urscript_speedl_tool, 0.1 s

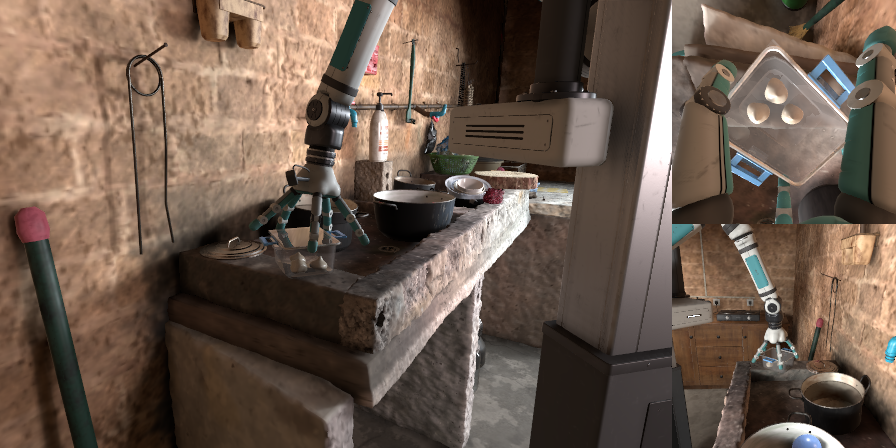R -58 226 844, -17 98 -9, -17 6 98, 158, tips 0 -90 147, 111 -36 131, 53 73 147, -53 73 147, -112 -37 129. Camera 350, 0 23 97, 100 0 0

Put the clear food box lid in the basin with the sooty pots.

speedl(in_tool([0.000, 0.000, 0.000, 0.00, 0.00, 0.00]), a=5)
rq_move(9)
set_thumb([0.000, 0.030, 0.000])
set_index([0.000, 0.000, 0.000])
set_middle([-0.020, -0.030, 0.000])
set_ring([0.020, -0.030, 0.000])
set_little([0.000, 0.000, 0.000])
